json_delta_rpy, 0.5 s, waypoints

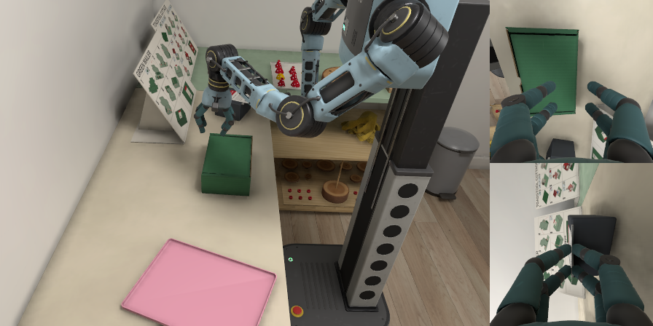R 324 -420 838, 92 -39 -9, -9 3 -100, 0, tips 18 -6 132, 19 8 132, -19 7 131, -19 -7 132. L 459 -49 933, 10 0 -99, 99 -5 10, 44, tips 19 30 130, 19 -30 131, -19 -30 131, -19 30 130. Base. Camera 403 960 1558, -3 -80 -60, -100 1 5

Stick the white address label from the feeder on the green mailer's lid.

{"right": {"position": {"x": 0.1, "y": -0.4, "z": 5.0}, "thumb": {"thumb_x": 0.0, "thumb_y": 12.0, "thumb_z": -7.0}, "index": {"index_x": 0.0, "index_y": -19.0, "index_z": -11.0}, "middle": {"middle_x": 0.0, "middle_y": -18.0, "middle_z": -11.0}, "ring": {"ring_x": 0.0, "ring_y": 19.0, "ring_z": -11.0}}, "left": {"position": {"x": 0.6, "y": -0.3, "z": 0.1}, "grip": 0.26, "thumb": {"thumb_x": 0.0, "thumb_y": -11.0, "thumb_z": 0.0}, "index": {"index_x": 0.0, "index_y": 11.0, "index_z": 0.0}, "middle": {"middle_x": 0.0, "middle_y": 11.0, "middle_z": 0.0}, "ring": {"ring_x": 0.0, "ring_y": -11.0, "ring_z": 0.0}}, "base": {"forward": 0.0, "left": 0.1, "turn_left": 0.0}}
